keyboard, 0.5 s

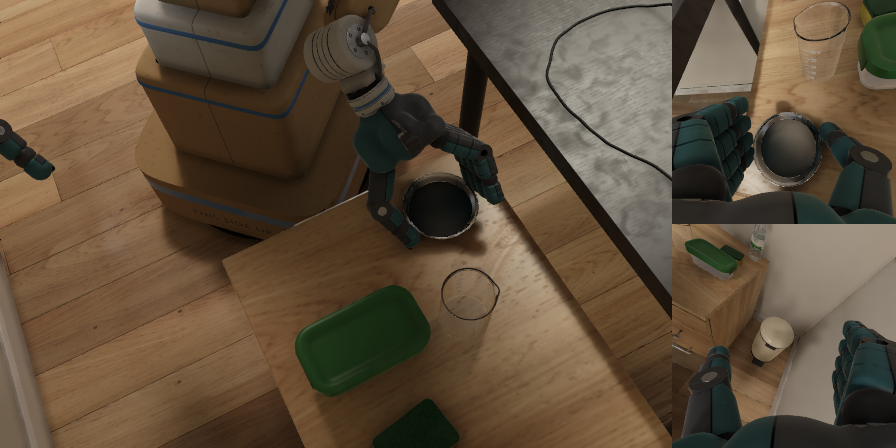R -515 698 411, 41 55 -73, -64 -41 -66, 156, tips 0 -96 181, 43 93 184, 14 93 184, -14 93 184, -43 93 184. L 76 889 467, 50 71 -49, -83 23 -50, 100, tips 0 66 180, 43 -60 183, 14 -60 183, -14 -60 183, -43 -60 183. Camera 934, -8 89 45, 100 9 0

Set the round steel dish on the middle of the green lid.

L> r1 x21 thumb 0 -13 0 index 0 6 0 middle 0 6 0 ring 0 6 0 little 0 5 0
